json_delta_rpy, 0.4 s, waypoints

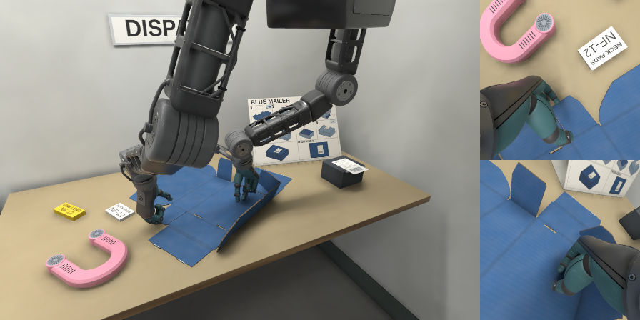R 256 -32 24, -1 33 -94, 3 -94 -33, 10, tips 15 29 125, 15 64 126, 6 44 75, -10 40 66. L 392 193 40, 2 -73 -68, 2 -68 73, 40, tips 15 -9 124, 15 -86 125, 6 -43 75, -10 -40 67. Base. Camera -262 647 577, 55 -72 -43, -79 -61 0

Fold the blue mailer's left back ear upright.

{"right": {"position": {"x": -2.1, "y": -1.9, "z": -8.0}, "rotation": {"roll": 0.4, "pitch": 0.2, "yaw": 0.1}, "grip": 0.20, "thumb": {"thumb_x": -0.1, "thumb_y": 0.3, "thumb_z": -0.1}, "index": {"index_x": -2.7, "index_y": 21.9, "index_z": 1.6}, "middle": {"middle_x": -0.1, "middle_y": -0.1, "middle_z": -0.7}, "ring": {"ring_x": 0.0, "ring_y": 0.2, "ring_z": 0.5}}, "left": {"position": {"x": -0.1, "y": -6.7, "z": 2.2}, "rotation": {"roll": -0.6, "pitch": 0.0, "yaw": 0.0}, "grip": 0.40, "thumb": {"thumb_x": 0.0, "thumb_y": 0.4, "thumb_z": -0.2}, "index": {"index_x": 1.0, "index_y": 3.5, "index_z": 0.5}, "middle": {"middle_x": -0.2, "middle_y": 0.1, "middle_z": -1.2}, "ring": {"ring_x": 0.0, "ring_y": 0.0, "ring_z": 0.1}}, "base": {"forward": -0.1, "left": -0.1, "turn_left": 0.0}}
